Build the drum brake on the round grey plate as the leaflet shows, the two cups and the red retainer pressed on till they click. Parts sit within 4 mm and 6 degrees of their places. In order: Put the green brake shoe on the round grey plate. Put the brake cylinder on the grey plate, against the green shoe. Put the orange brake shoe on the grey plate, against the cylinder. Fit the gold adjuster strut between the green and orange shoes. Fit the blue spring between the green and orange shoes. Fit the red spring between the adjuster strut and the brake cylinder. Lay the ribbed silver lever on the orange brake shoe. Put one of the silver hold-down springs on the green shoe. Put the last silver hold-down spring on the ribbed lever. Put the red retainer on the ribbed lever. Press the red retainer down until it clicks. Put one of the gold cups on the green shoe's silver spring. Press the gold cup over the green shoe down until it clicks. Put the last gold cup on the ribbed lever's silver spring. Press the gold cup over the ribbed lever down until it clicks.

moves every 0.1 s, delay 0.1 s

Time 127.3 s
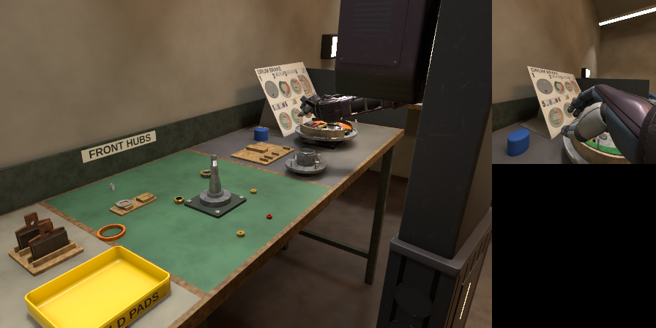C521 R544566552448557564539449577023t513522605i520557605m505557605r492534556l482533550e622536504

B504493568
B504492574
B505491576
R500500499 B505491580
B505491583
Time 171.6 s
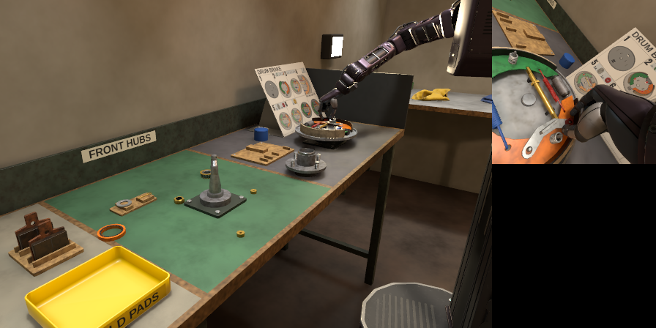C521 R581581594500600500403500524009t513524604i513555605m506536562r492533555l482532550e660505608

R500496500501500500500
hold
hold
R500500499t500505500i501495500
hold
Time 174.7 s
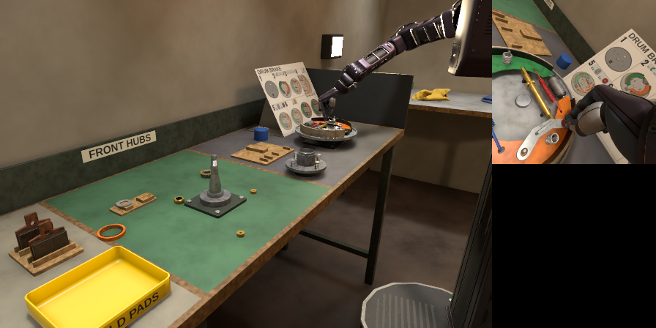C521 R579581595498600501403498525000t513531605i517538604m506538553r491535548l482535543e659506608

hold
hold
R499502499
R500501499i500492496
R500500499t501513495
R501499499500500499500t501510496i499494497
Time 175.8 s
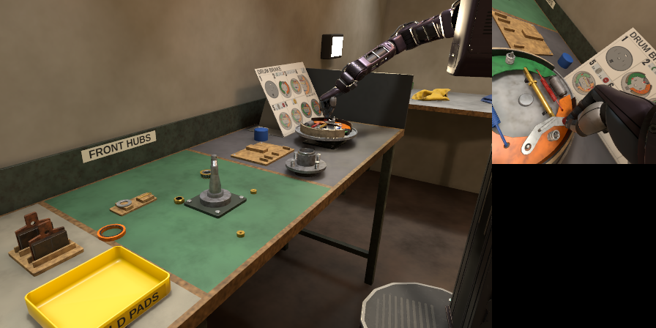C521 R581580594500600500403500525000t512532604i514544605m506537556r491535549l482534545e660505608

Rm500500505
Rm500499503r500500503
Rm499500502l500500501
Rr500500501l500500501
Rl500500501
Rl501500501
R500500499
hold
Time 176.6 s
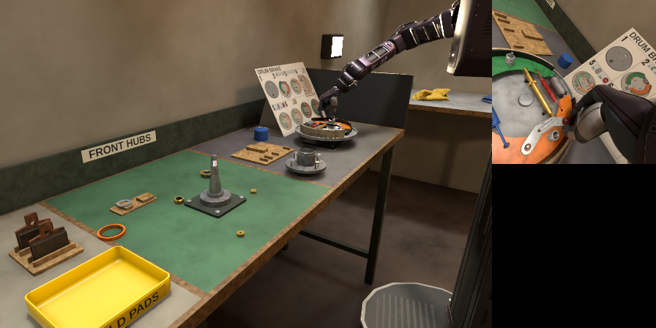C521 R581580594500600500403500525011t513523604i512556605m505537562r492534555l482533549e660505608

R500502499l500500501
R501504499
R501505498
R501505498l500499501
R500504498
R500502499
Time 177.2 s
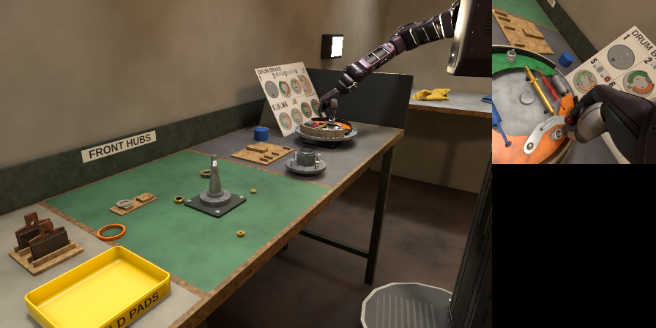C521 R581582594500600500403500525011t513523604i512556605m505537562r492534555l482533550e660506608

hold
hold
Rt500504500i500497500
hold
Ri500496500
Rt500503500i500501500
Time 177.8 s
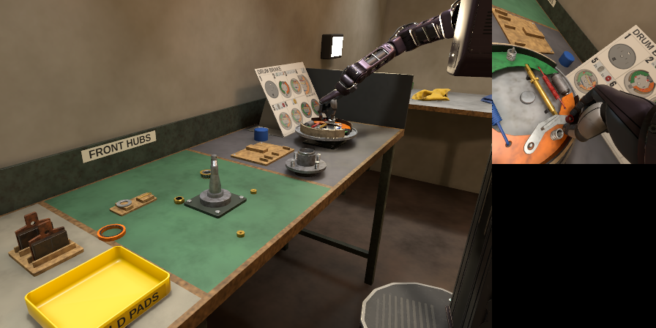C521 R581583594500600500403500525006t513527604i513554605m505537562r492534555l482533550e660506608

Rt500503500
Rt500503500
Rt500503500
Rt500503500
Rt500503500
Rt500500499i500499500
Rt500501499i500498499m500500498r500500499l501500499
Ri500497499r500500498l501501498
R500499499t500502500m500500498
R500497499i500498500m500499498r500500498
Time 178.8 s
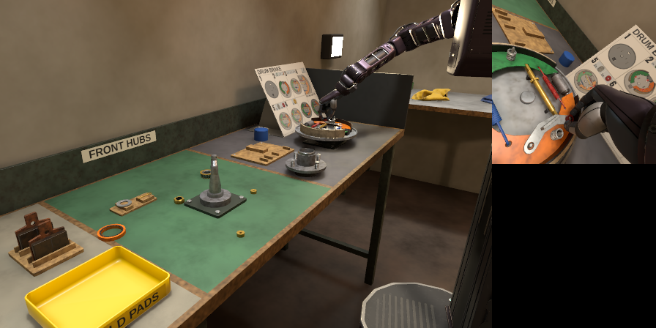C521 R581583594500600500403500525003t513530604i513554605m505537561r492534554l482533549e660506608

R501496499l500500499
R500495498
R500494498
R500494499
R501496499i500499500
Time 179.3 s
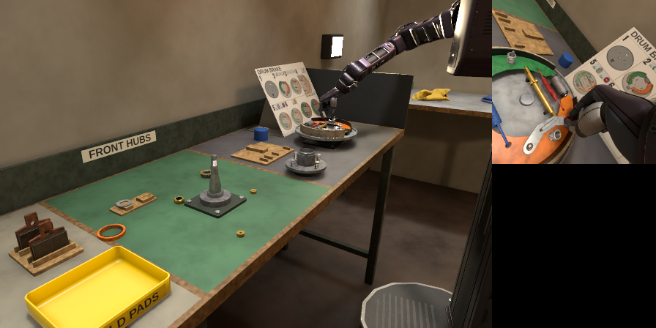C521 R581581594500600500403500525000t513532604i513552605m505536559r492534553l482533548e660506608

R500498499t500501500
R500499499t499502501i500497501m500500503r500500503l500500502
hold
Rt500503500i501496500
Rt500504500i501494500
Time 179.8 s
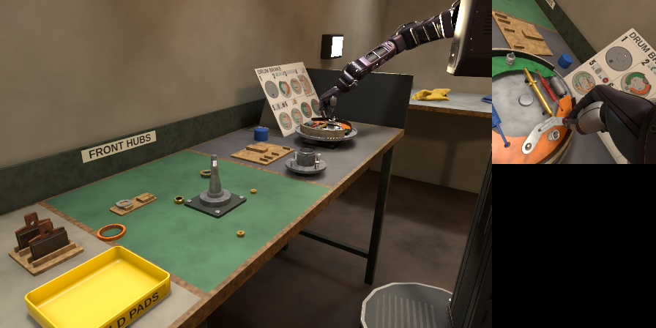C521 R581580594500600500403500525000t512534605i513550606m505536562r492534555l482533549e660505608

Ri501494500
Ri500494500
Rt500505498i500495498r500500499
Rt500504499m500500499l500500499
Rt501505499i501496499m500500498r500500498
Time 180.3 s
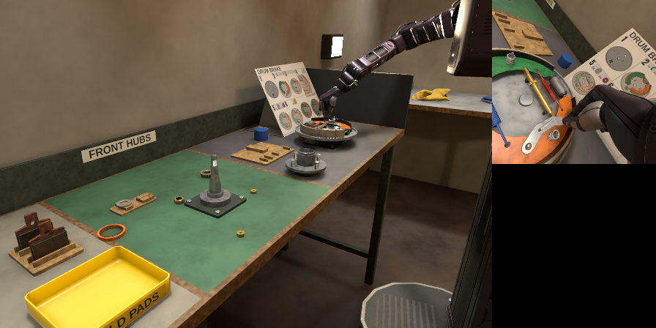C521 R581580594500600500403500525000t512536605i514545606m505536562r492534555l482533550e660505608

Rt501504499
R499494496501499503500t501501499i501498499
R498487493501499509500t500493500i499505500m500500501r500500501
R496483485503499517500t500486500i499512500m500500502r500500502l501500501
R493482476504499526500t500485500i499513500
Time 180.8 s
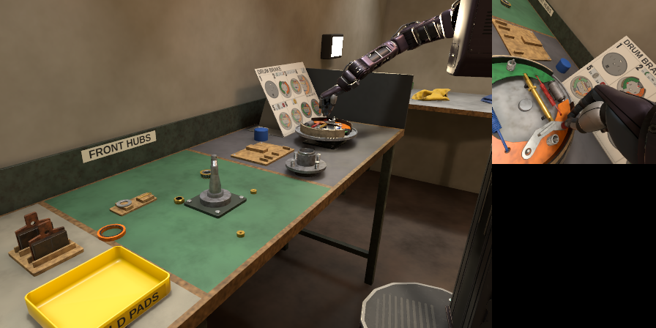C521 R580577593492600501403492524000t513533605i514547606m505536561r492534554l482533549e662505608

R488481467504498533500
R485479463504497537500e510530492
R485480462504497538500e503534488
R486483464504497537500e498537485
R489489471503498531500
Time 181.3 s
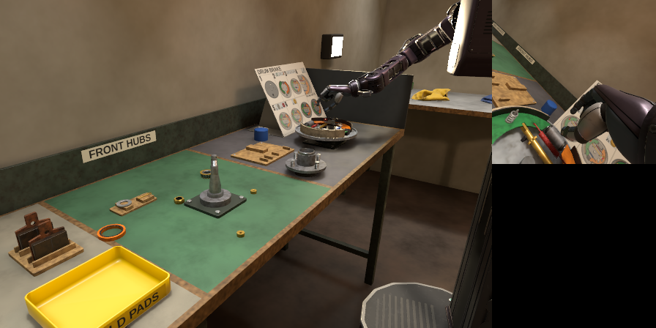C521 R571566575434575507427434517015t513520605i513559606m505536562r492534555l482533550e668521604

R492495480502498524500
R496498488501499514500
hold
R499499498500500502500
hold
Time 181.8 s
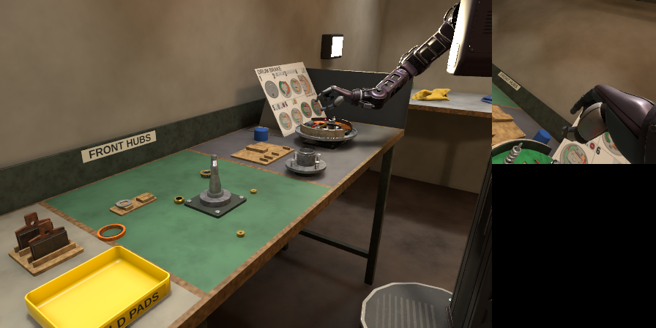C521 R569564570418557507444419515015t513520605i513559606m505536562r492534555l482533550e666529600

R500500499
hold
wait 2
B501503501
B502509503
B505519507
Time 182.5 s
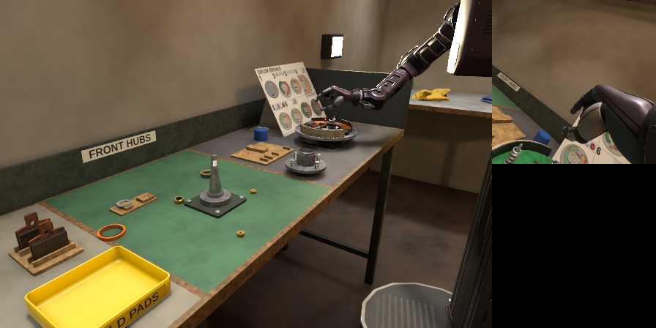C521 R568564569418557507444418515015t513520605i513559606m505536562r492534555l482533550e665529599

B507528510
B509537513
B511544516
B513551519
B514557521
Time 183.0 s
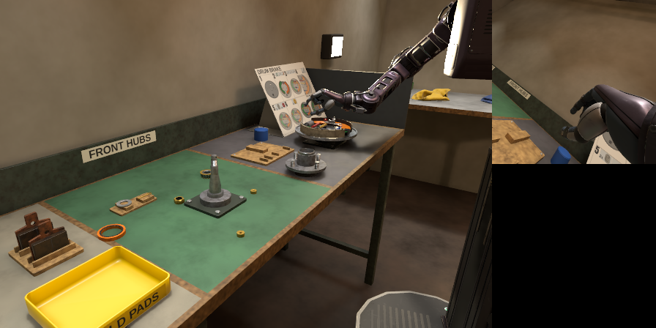C521 R554564549418557503444418512015t513520605i513559606m505536562r492534555l482533550e652529586

B514562523
B515566524
B516568525
B517570526
B517570526
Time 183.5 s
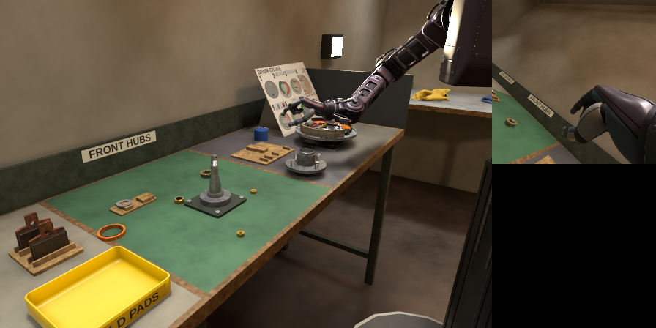C521 R527564505418557495443418507015t513520605i513559606m505536562r492534555l482533550e619529549

B516568525
B515566524
B515562523
B514558521
B513553519
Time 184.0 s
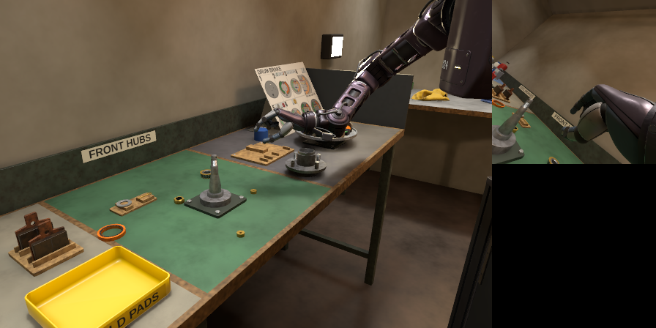C521 R508564467419557489442418502015t513520605i513559606m505536562r492534555l482533550e599529521

B511546517
B510539514
B507530511
B505521508
B503512505
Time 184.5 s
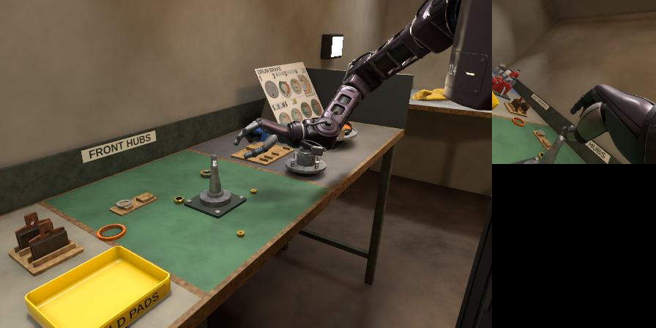C521 R497564439420557484442418499015t513520605i513559606m505536562r492534555l482533550e583529495

hold
hold
hold
hold
hold
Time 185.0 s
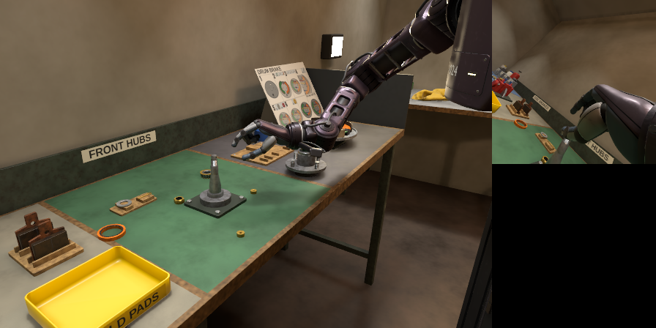C521 R497564439420557484442418499015t513520605i513559606m505536562r492534555l482533550e582529494

R499502492502500493500
R499507487503499484500
R499516477505499476500
R499525469506498471500
R500533462508498466500e459497481
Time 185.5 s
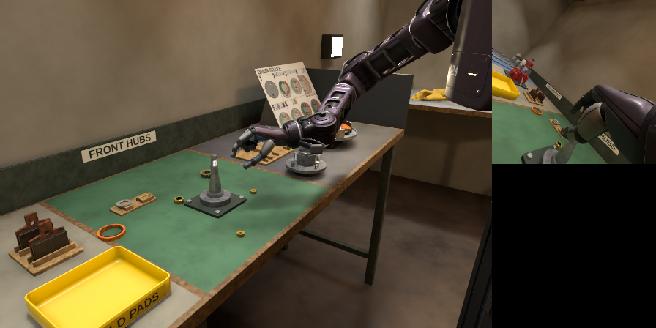C521 R497571431440579487421439494015t513520605i513559606m505536562r492534555l482533550e575529492

R501537460508498464500e452496474
R501536463508498466500e452495470
R502531468508498469500e458496469
R502522477506498476500e468495474
R502513485504499483500
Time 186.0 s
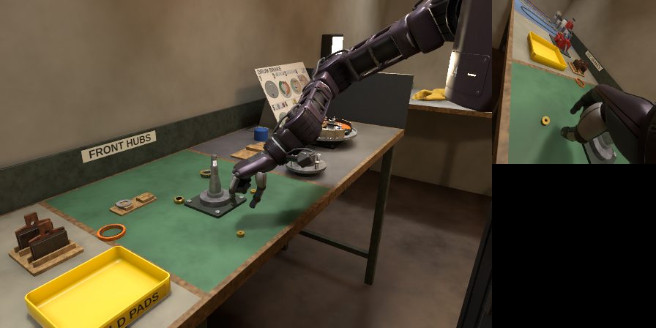C521 R498588414490600498402490485015t513520605i513559606m505536562r492534555l482533550e554527477

R501507493502500490500
R501503496501500495500
hold
hold
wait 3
R497508496
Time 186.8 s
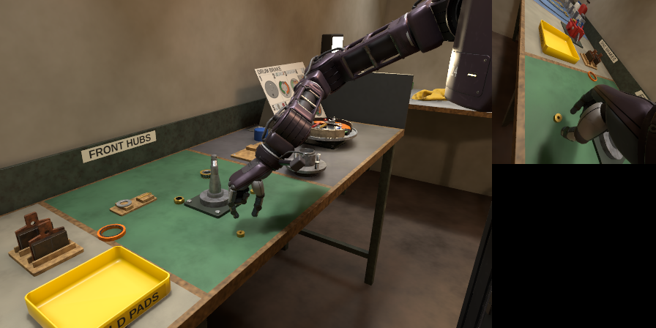C521 R499590412500600500401500485015t513520605i513559606m505536562r492534555l482533550e551526474

R493515492
R493518492
R496515494
R499514497
R501513499
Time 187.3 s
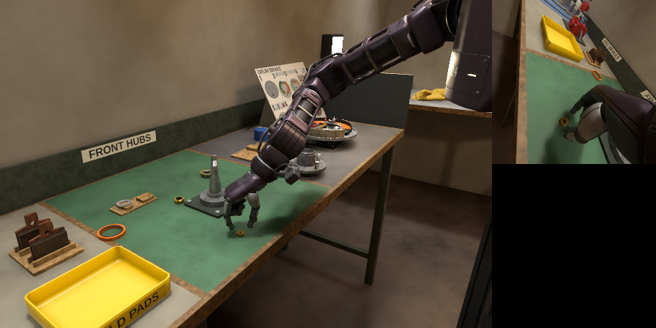C521 R496596410500600500401500485015t513520605i513559606m505536562r492534555l482533550e550530470

R501508499
hold
Ri499500500
Rt500507500i499494500
R501501499i500494500
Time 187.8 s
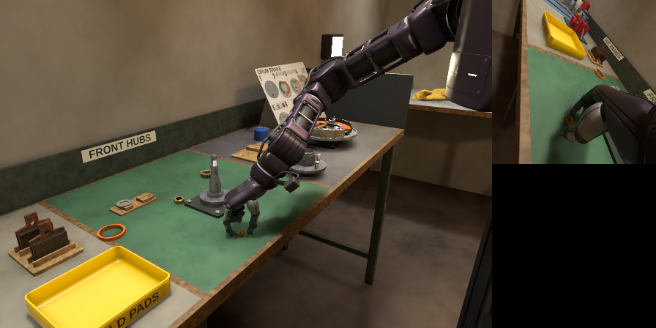C521 R496599409500600500401500485015t512520605i512558606m505536562r492534555l482533550e550531469

Ri500493500
Rt500507499i501492499
Rt500507499i501493499
Rt500502499i500496499
Rt501506498i501493498m500500499r500500499
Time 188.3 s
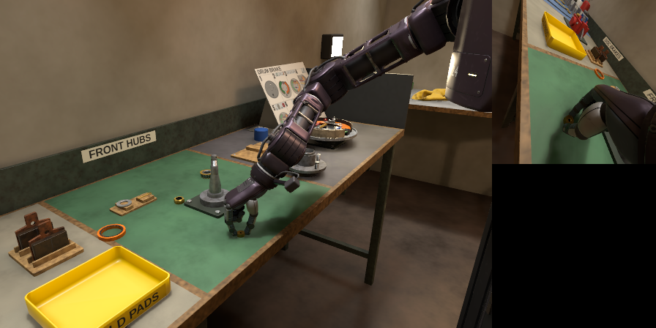C521 R496599409500600500401500485006t512526605i513552606m505536562r492534555l482533550e550531469

Rt501510497i502489497m500500497r500500497l500500498
R501501499
R501497499m500500497
R501493499m500500497r500500498l500500498
R500489499t502510497r500500498
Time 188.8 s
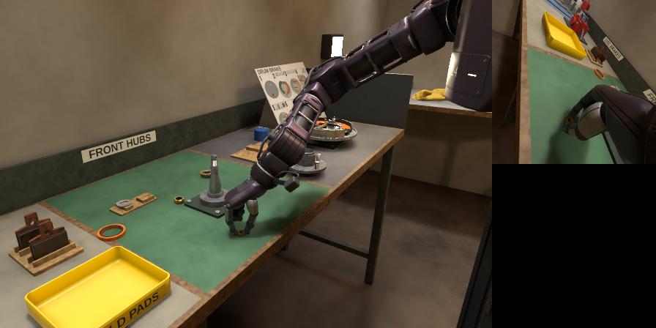C521 R496598410500600500401500485004t512526604i513550606m505536558r492534552l482533547e550531469

R500489499
R501493499m500500497r500500498l501501498
hold
hold
Rm500501498r500501498l500500498
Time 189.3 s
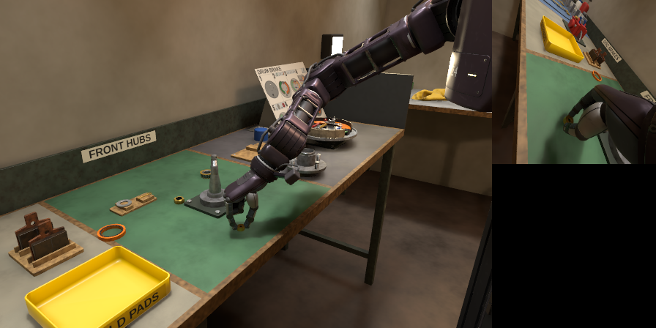C521 R496595409500600500401500485004t512527604i513551606m505536555r492534550l483534545e550530470

hold
R500495504499502503500
R500487512496504510500
R501477523492506519500i501490496r500501499l500501499e527500530
R501467535490508526500e538500537
R502460542489510530500e546500538
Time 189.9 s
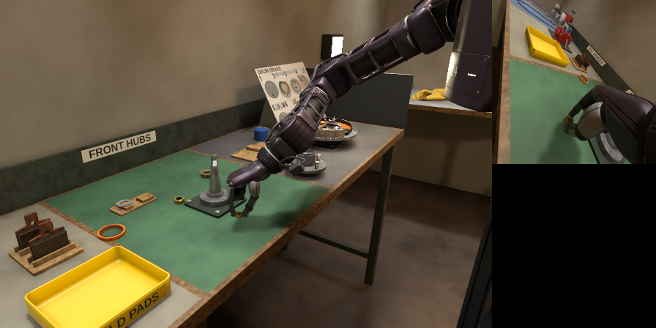C521 R495587418477597492403476494005t512527604i513550605m505537553r492535547l482535543e559530481

R502456546490511532500e549500535
R503457545491510533500e546499528
R503461544492510533500e541499521
R503470536494509529500
R503482525496507523500
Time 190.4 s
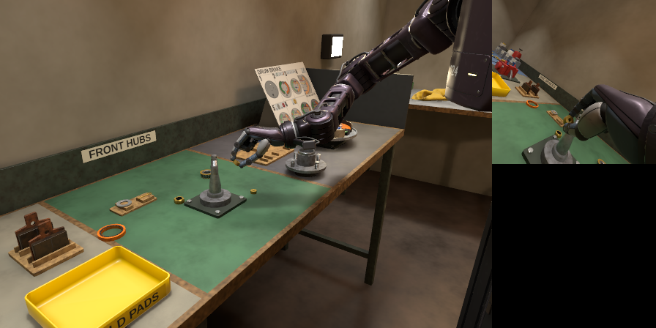C521 R495568439432572487427433514005t512526604i513550605m505537553r492535547l482535542e578529493

R502492513498505516500t503510497r499501499
R501497505499502508500
hold
hold
hold
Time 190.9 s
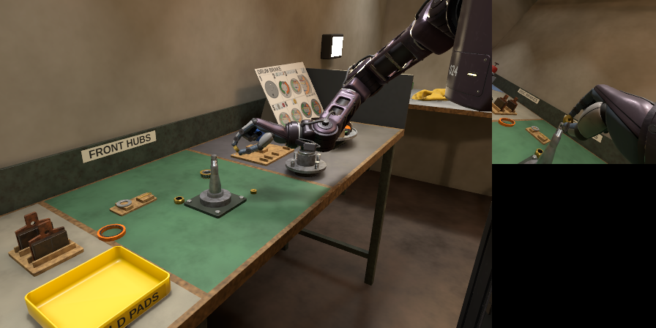C521 R495564444419558489441422520005t514526604i513550605m505537553r491536547l482535542e583531493

B501500497
B504499490
B509498478
B513498467
Rt500510497 B518497456
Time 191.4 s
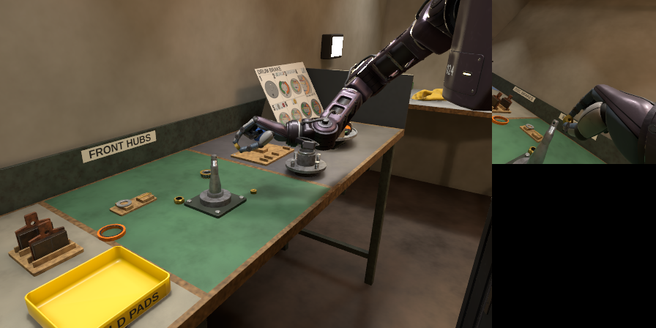C521 R496564450419558493442422522005t514526604i513550605m505537553r491536547l482535542e585531495

B521496446
B525496438
B527495431
B530494425
B530494422
